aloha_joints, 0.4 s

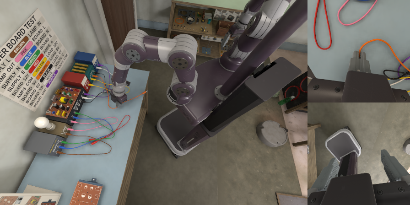R joints 52 -15 32 132 0 32 -31, 189 -353 226, 0 0 -100, -35 -94 0, 94. L joints 43 16 66 81 -51 17 111, 281 461 43, -7 25 -97, 97 25 -1, 3. Torso joints 761. Base. Camera -148 513 872, 35 -27 -90, -56 -83 4
[0.743, 0.271, 1.148, 1.414, -0.895, 0.295, 1.935, 0.03, 0.907, -0.269, 0.555, 2.297, -0.004, 0.557, -0.548, 1.00, 0.761, 0.000, 0.000, 0.000]

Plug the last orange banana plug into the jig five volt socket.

[0.829, 0.271, 1.231, 1.345, -0.974, 0.280, 1.971, 0.00, 0.907, -0.269, 0.556, 2.297, -0.004, 0.557, -0.548, 1.00, 0.761, 0.000, 0.000, 0.000]
